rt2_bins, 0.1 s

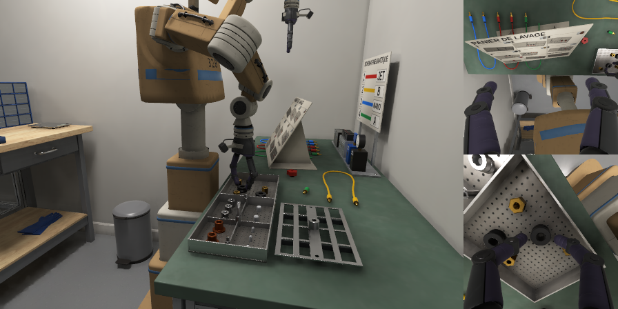R 243 -278 912, 0 0 -100, -70 71 0, 38, tips 0 -28 146, 0 27 147. L 374 166 1357, 0 0 -100, 0 -100 0, 126, tips 0 75 146, 0 -74 147. Base. Camera 340 -1101 1218, -15 96 -25, 99 16 1

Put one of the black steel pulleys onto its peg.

0 128 128 127 128 128 128 178 128 128 128 128 128 128 128 128 128 128 128 128 0 128 128 128 128 128 128 128 128 128
